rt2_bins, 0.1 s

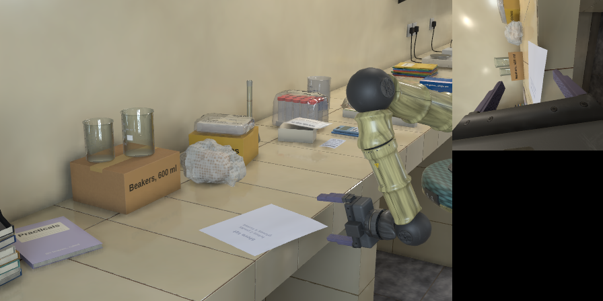R 446 -9 45, 56 -81 -17, -26 2 -97, 100. Camera 976 1324 638, -20 -94 -28, -98 21 -1

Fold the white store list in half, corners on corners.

0 126 128 118 127 114 124 23
